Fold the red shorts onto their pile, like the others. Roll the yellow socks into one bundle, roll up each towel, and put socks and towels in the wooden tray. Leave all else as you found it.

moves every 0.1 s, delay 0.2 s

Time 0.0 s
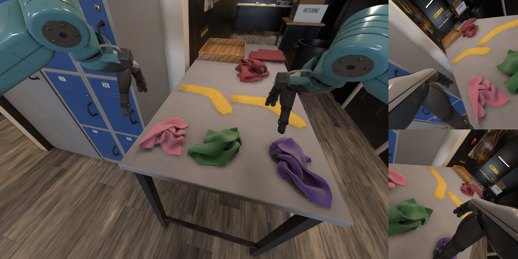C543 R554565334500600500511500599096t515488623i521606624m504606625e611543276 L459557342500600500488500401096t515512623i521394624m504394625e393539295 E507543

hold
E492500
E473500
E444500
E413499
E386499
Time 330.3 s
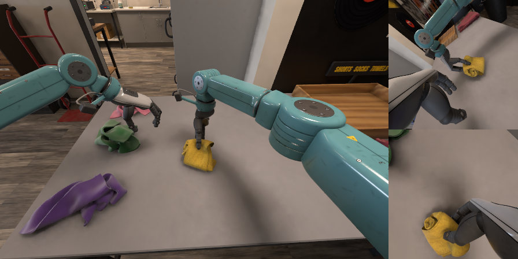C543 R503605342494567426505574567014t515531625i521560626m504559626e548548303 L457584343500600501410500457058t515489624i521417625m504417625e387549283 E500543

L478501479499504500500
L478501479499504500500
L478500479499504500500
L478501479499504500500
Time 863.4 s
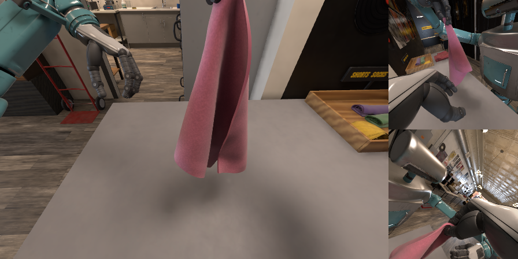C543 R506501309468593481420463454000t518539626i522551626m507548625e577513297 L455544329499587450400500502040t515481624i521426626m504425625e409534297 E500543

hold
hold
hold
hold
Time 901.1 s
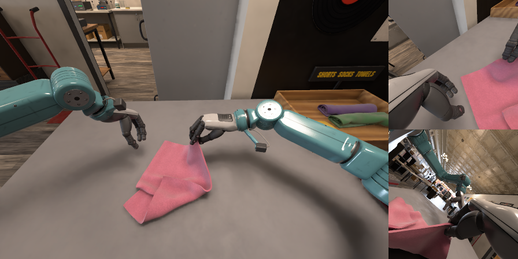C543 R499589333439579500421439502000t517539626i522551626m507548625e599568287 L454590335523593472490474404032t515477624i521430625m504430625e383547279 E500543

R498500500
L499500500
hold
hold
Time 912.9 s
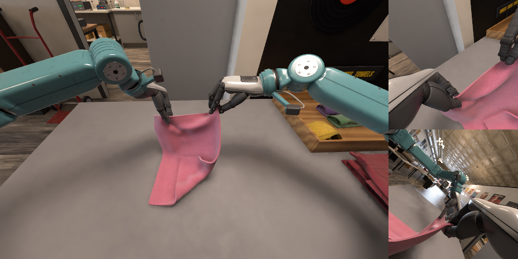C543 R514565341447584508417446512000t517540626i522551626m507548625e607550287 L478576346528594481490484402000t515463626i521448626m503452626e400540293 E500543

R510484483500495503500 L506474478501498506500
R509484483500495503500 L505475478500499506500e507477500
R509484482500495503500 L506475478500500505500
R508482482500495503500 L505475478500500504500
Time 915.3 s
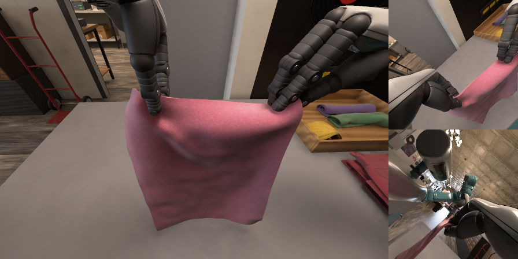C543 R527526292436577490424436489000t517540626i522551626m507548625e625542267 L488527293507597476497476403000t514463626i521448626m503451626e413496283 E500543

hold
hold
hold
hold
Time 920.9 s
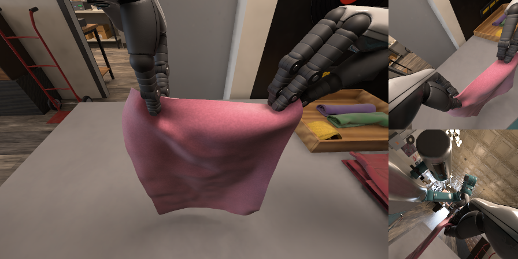C543 R527526292436576490424436489000t517540626i522551626m507548625e625542267 L488527293507597476497476403000t514463626i521448626m503451626e413496283 E500543

hold
R500505500500500499500 L499505500499500501500
R499512500 L500511499
R498520500 L500519499500501502500
R498525501 L500524500501501502500
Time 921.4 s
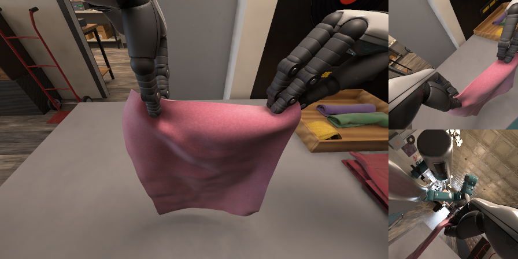C543 R526529292437577490424436488000t517540626i522551626m507548625e625543267 L488529293506597476497476403000t514463626i521448626m503451626e413496283 E500543

R499526505500501501500 L500525504503500501500
R500525510499502502500 L500523509506500500500
R501522516499503503500 L500521513508500499500
R501520519500503503500 L500519516509500499500
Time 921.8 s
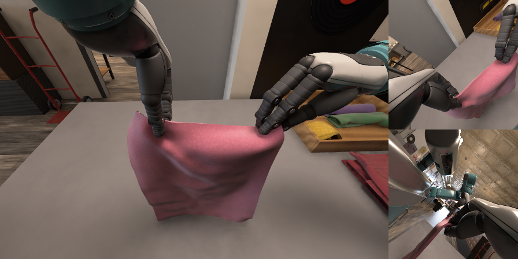C543 R525539294435576491425435490000t517540626i522551626m507548625e626548265 L487539295504598481497481402000t514463626i521448626m503451626e413500286 E500543

R501519521500502502500e498507503 L501518518510500499500
R501518521500502502500 L501518519510500500500
R501517521500502502500 L500517520510499500500
R501517521500502501500 L500517520509499499500
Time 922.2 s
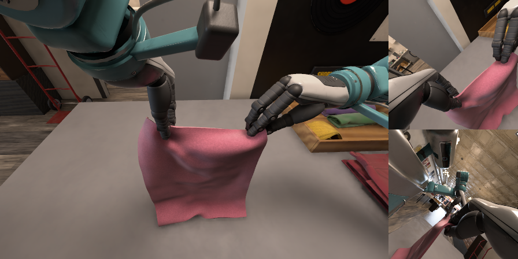C543 R526547303432573493427432493000t517540626i522551626m507548625e625551265 L488547302505600495497495400000t514462626i521448626m503452626e412503287 E500543

R501518520500502500500 L500519519508500499500
R501519519500502500500 L501520518507500500500e500509506
R501520518500502501500 L501521518507500500500e502508505
R501521518 L501522517507500499500
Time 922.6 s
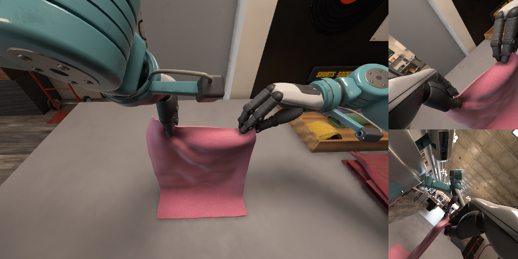C543 R526555312431572494428431495000t517540626i522551626m507548625e622556268 L488554311505600507498507400000t514463626i521448626m503452626e412507290 E500543

R501522518500502500500 L500522517507500499500
R501521517 L500522517506500500500
R501521516500502500500e492514504 L500522516505500500500
R501521517500502500500 L500523516505500500500
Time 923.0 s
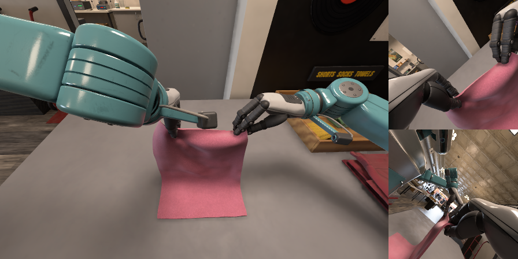C543 R526565319430571495429430496000t517540626i522551626m507548625e620561271 L488563318505599516499516401000t514463626i521448626m503452626e412511292 E500543

R501521517500502500500 L500523517505500500500
R501521518501502500500 L500523517
R501521518501502500500 L500522518502500499500
R501520518500502500500 L500521518e501512504
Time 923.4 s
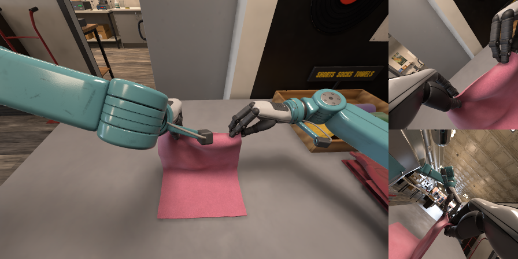C543 R526573326430571497429430498000t517540626i522551626m507548625e616565273 L488572325505597522499522402000t514463626i521448626m503452626e413516295 E500543

R501520518500502500500 L500521518
R501520518500502499500 L500521519
R500519519500503499500 L500521519
R500519520500503499500 L500520519
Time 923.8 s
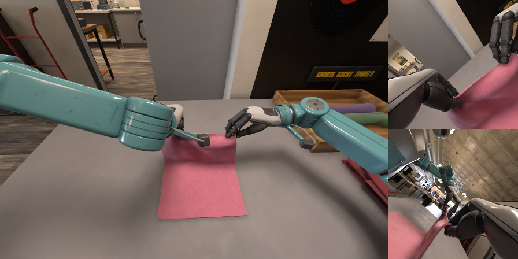C543 R526583335430571499429430500000t517540626i522551626m507548625e610571277 L488582333505597523499523403000t514463626i521448626m503452626e414523297 E500543

R501519519500502498500 L500520520
R501518519500502498500 L500520520
R501518520500503498500 L500520520e504511503
R501518520500503498500 L500520520e505510503
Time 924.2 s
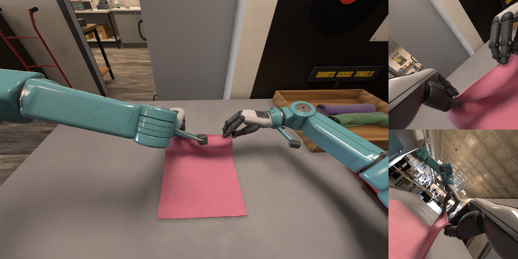C543 R527591343431572501428431502000t517539626i522551626m507548625e604573281 L488590342505597523499523403000t514463626i521448626m503452626e415529299 E500543

R501518520500503497500 L500519521498500500500
R500518520500503496500 L499519521494500500500
R500513517500503496500 L499516518493501500500
R501508511500503497500 L499511513494501500500
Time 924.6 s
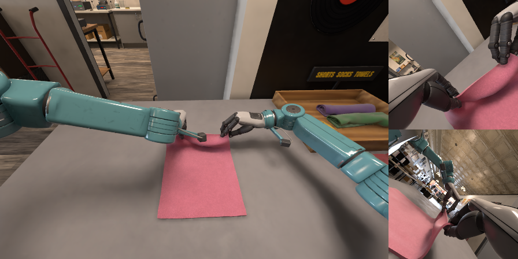C543 R527600352434575503425434505000t517539626i522551626m507548625e597574286 L489598350505598519499519402000t514463626i521448626m503452626e417534301 E500543

R501505506 L500506507
R501502502501501499500 L500503503499500500500
hold
hold
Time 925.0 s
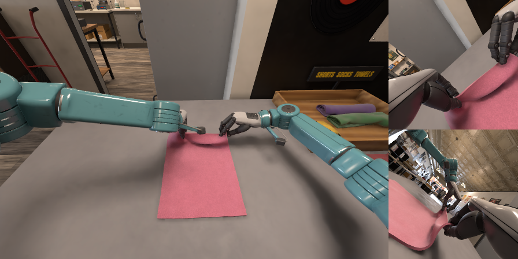C543 R527602355436576505424436507000t517539626i522551626m507548626e595574287 L489601354505599514499514401000t514463626i521448626m503452626e418535301 E500543

hold
R500499499502500499500e505497499 L499501499501500500500
R500499497506499498500e509497497 L499501497504499500500
R500498494510499497500 L499501495507498499500
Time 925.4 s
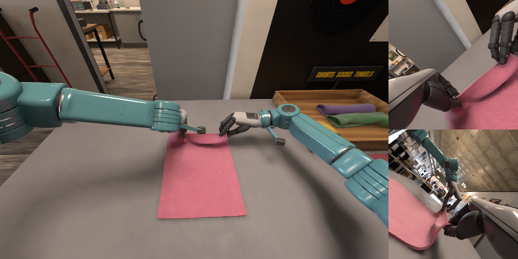C543 R527602355436577506423436506000t517540626i522551626m507548626e595574287 L489601354505599514499514401000t514463626i521448626m503452626e419535301 E500543

R499498492512499497500 L499502494508498499500
R499498492513499497500 L499502493509498499500e501503500
R499499492514499497500 L500502492509498499500
R500500492514500497500 L500502492510498500500
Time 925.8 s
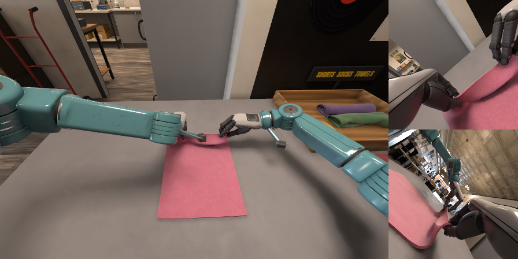C543 R526601353440578518420440494000t517540626i522551626m507548625e600574284 L489601352506596526502526403000t514462626i521448626m503452626e418537301 E500543

R500501491514500497500 L500504493510499500500
R500500492514500497500 L500504493510499500500
R500501492514501498500 L499505493510499500500
R500501492514501498500 L500506492510499500500
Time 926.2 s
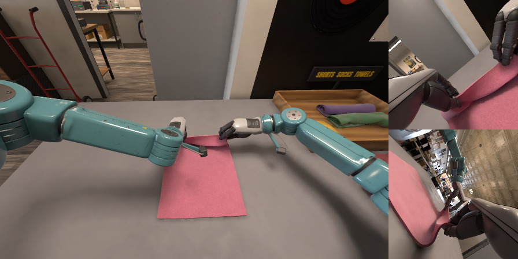C543 R526602350443575534418446482000t518540626i522551626m507548626e605575278 L489602349506592540504540408000t514462626i521448626m503452626e419540301 E500543

R500503491514501498500 L500506492510499501500
R500503492514502498500 L500507492510499501500t505463482e509510502
R500503492514502498500 L499508493510499500500e509511502
R500504491514502497500e510502487 L500510492510500500500e509514501
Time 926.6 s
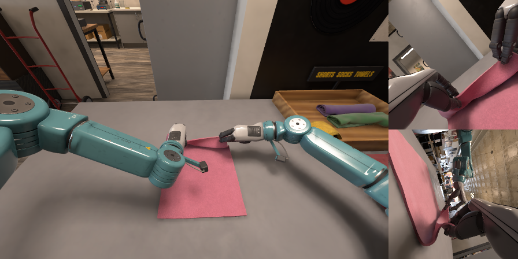C543 R526602347446569548416452474000t518540626i522551626m507548626e609577274 L489604346505586551505551414000t514462626i521448626m503452626e421544302 E500543

R500505491513502497500e509502487 L500511492510499501500e510516500
R500505493511502498500e506503489 L500509493509499500500e509514500
R500504495508501499500 L499507495506500500500
R500502497504501499500 L499504498
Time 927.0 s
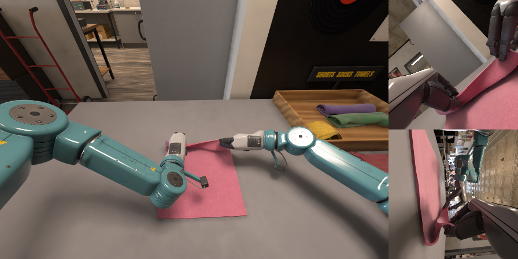C543 R526604344450560563413462468000t518540625i522551626m507548626e613579268 L489608343504577564505563423000t514462626i521448626m503452626e425550302 E500543

hold
hold
hold
R500500495 L500501498501499500500
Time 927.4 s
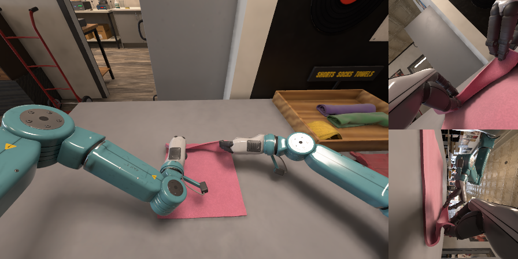C543 R526604343452557567413464467000t518540625i522551626m507548626e614579266 L489609343504575566505566425000t514462625i521448626m503452626e426552302 E500543

R500501490 L501502496503499500500
R499502488 L501503494503499500500
R499502488 L500503495502500500500e500510498
R499501492 L500501497501500500500
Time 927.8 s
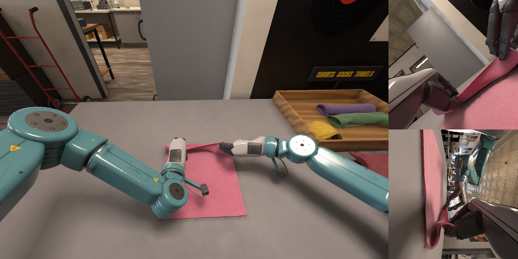C543 R526605340452557567413464467000t518540625i522551626m507548626e615579264 L489609341504573569506569427000t514462625i521448626m503452626e428554302 E500543

hold
hold
hold
hold
Rt502535483m498490494
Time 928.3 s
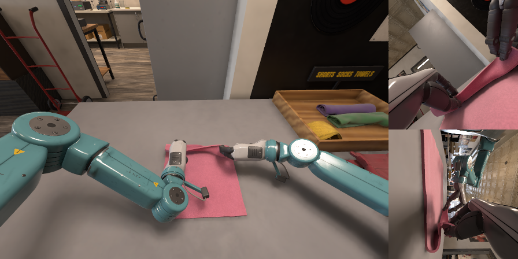C543 R525605338452557566413464467000t518540625i522551626m507548626e616579263 L489610340504572569506569428000t514462626i521448626m503452626e427556302 E500543

Rt500524489i498486493m498495496
Rt498504496i499501498m498507499
R501499499t497491499i499509499m499516501
Rt496489499i498513500m499514500
R500500500t498488500i498510499m499510500
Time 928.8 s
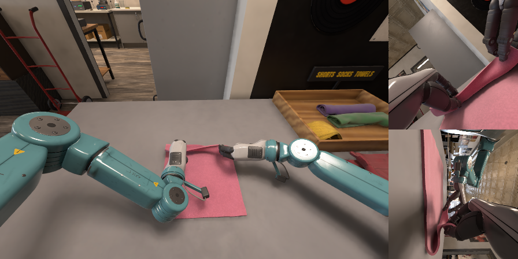C543 R525605338452557566413464467000t517540624i523555626m505552625e616579263 L489610340504572569506569428000t514462626i521448626m503452626e427556302 E500543

Rt499495500i499504500m499503500
Rt500499500
Ri501499500m500499500 L500500500501500500500
R500500499t500501500
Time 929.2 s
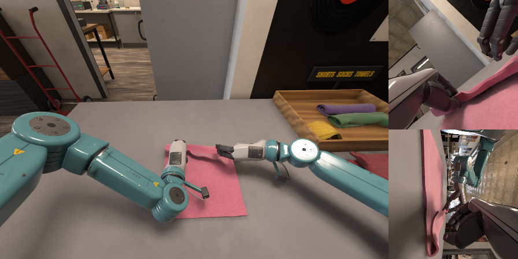C543 R526605338452557566413464467021t515529624i520565625m504565625e616579262 L489610340504572569506569428000t514462626i521448626m503452626e427556302 E500543

R502497496
R504494492
R505493490
R505493490
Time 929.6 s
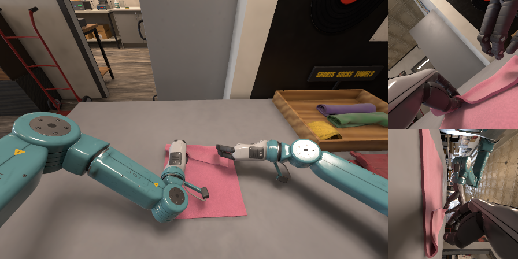C543 R526604336452557567413464467019t515530624i521564625m504564625e618578261 L489610341504571570506570429000t514462626i521448626m503452626e427556302 E500543

R506492492498500500500
R506492492496500500500
R505491492493499501500
R505492493492499501500
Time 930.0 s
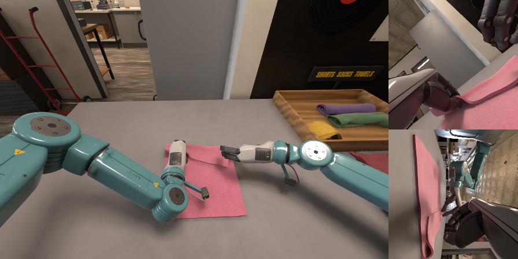C543 R529601333452558565412464468019t515530624i521564625m504564625e620575259 L489610341504571570506570429000t514462626i521448626m503452626e427556302 E500543

R503495496
hold
hold
R500500500
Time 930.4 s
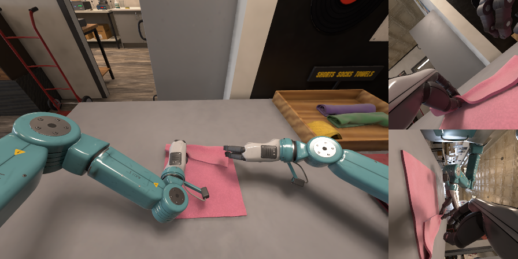C543 R530598330451563560413461470019t515530624i521564625m504564625e622572258 L489610341504571570506570429000t514462626i521448626m503452626e427556302 E500543

R500499500499501500500t500496500i500504500m500504500
R500498500498503501500i500505500m500505500
R500496500497505502500m500504500
R501494501494508502500
R501492502492511503500
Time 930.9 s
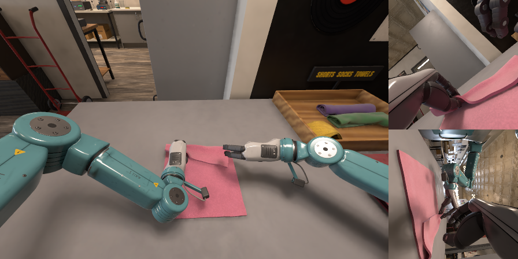C543 R530597330452564560413459475027t515526624i521568625m504568625e623571258 L489610341504571570506570429000t514462626i521448626m503452626e427556302 E500543

R501491502491512503500e507479503
R500492501491512503500e506476505
R500493502492511503500e505477505
R500494502492510503500e503483504
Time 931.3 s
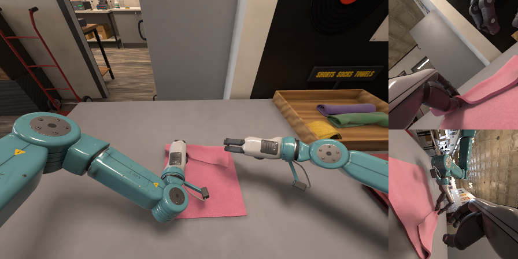C543 R531594331460570559412453496028t515526624i521569625m504568625e626563259 L489610341504571570506570429000t514462626i521448626m503452626e427556302 E500543

R500494502492510503500
R499494502492511503500
R499495503491512503500
R500496504490513503500
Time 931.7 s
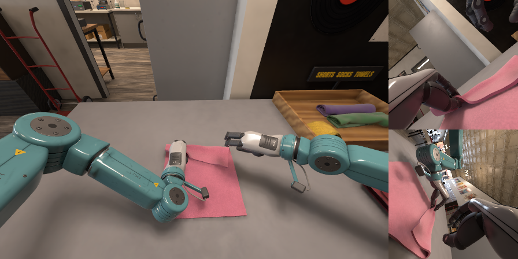C543 R531592332465574557414450512028t515526624i521569625m504568625e626559260 L489610341504571570506570429000t514462626i521448626m503452626e427556302 E500543

R501497504491513502500
R500497504491512501500 L500500500
R499498504491512501500
R499499504491512501500
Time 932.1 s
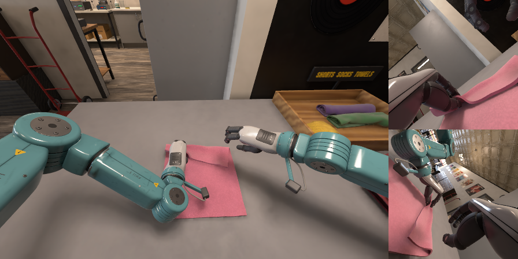C543 R531591333473581552420451535028t515526624i521569625m504568625e624566260 L489610341504571570506570428000t514462626i521448626m503452626e427556302 E500543

R499499505491513501500
R498500505490513501500
R498501505490512501500
R498501506491511500500
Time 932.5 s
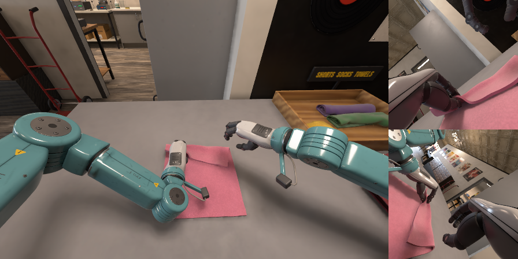C543 R531591335481588543431457558028t515526624i521569625m504568625e619572265 L489610341504571570506570429000t514462626i521448626m503452626e427556302 E500543

R497500506491512500500
R497501506490512501500
R497502507490512501500
R497502507491511500500
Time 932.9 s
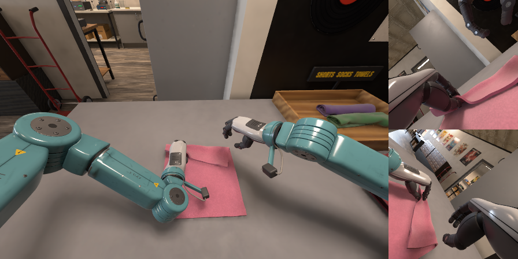C543 R530591337487593534441465573028t515526624i521569625m504568625e615574269 L489610341504571570506570429000t514462626i521448626m503452626e427556302 E500543

R496503507491511500500e485500517
R496503508490512500500
R496504508490512500500
R495505508490511501500
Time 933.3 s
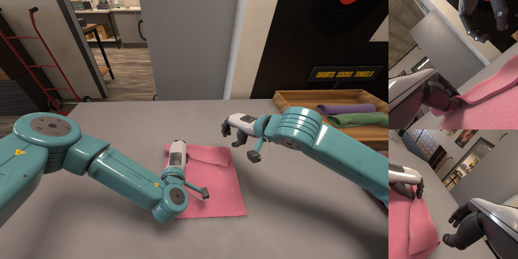C543 R529593339491597522455476586028t515526624i521569625m504568625e608575276 L489610341504571570506570429000t514462626i521448626m503452626e427556302 E500543

R495505508490511501500
R496506509490512500500
R495506509490512500500
R495507509490511500500
